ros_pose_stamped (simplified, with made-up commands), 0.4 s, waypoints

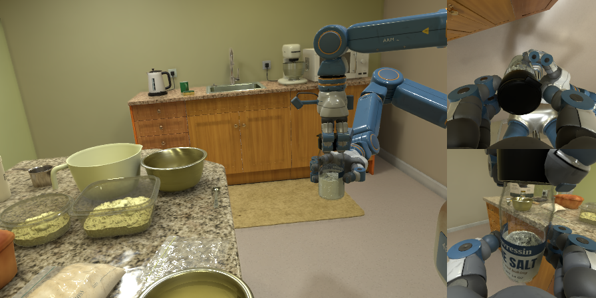R 506 55 1010, 52 85 -4, 85 -52 0, 53, tips 0 -36 115, 15 40 118, -16 39 117. L 514 59 1100, 0 0 -100, -2 -100 0, 46, tips 0 34 115, 15 -36 118, -16 -34 117. Camera 651 841 1338, 14 -94 -30, -99 -12 -8
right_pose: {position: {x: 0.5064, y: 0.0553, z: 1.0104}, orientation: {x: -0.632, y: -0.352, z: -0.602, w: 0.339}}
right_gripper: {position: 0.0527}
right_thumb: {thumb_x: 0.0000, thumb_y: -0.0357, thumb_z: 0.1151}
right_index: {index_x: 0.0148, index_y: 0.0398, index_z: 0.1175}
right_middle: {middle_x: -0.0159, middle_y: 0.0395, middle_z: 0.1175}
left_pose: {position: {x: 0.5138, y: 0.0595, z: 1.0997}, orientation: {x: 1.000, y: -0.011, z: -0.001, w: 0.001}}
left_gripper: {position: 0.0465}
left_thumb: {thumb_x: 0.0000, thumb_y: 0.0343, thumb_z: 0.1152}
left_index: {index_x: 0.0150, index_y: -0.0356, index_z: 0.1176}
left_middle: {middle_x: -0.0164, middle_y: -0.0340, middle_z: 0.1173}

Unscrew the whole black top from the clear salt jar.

right_pose: {position: {x: 0.5060, y: 0.0561, z: 1.0097}, orientation: {x: -0.642, y: -0.338, z: -0.609, w: 0.321}}
right_gripper: {position: 0.0378}
right_thumb: {thumb_x: 0.0000, thumb_y: -0.0134, thumb_z: 0.1056}
right_index: {index_x: 0.0154, index_y: 0.0177, index_z: 0.1109}
right_middle: {middle_x: -0.0152, middle_y: 0.0178, middle_z: 0.1109}
left_pose: {position: {x: 0.5148, y: 0.0594, z: 1.1004}, orientation: {x: 0.911, y: 0.413, z: -0.001, w: -0.001}}
left_gripper: {position: 0.0325}
left_thumb: {thumb_x: 0.0000, thumb_y: 0.0115, thumb_z: 0.1044}
left_index: {index_x: 0.0129, index_y: -0.0152, index_z: 0.1103}
left_middle: {middle_x: -0.0137, middle_y: -0.0149, middle_z: 0.1103}
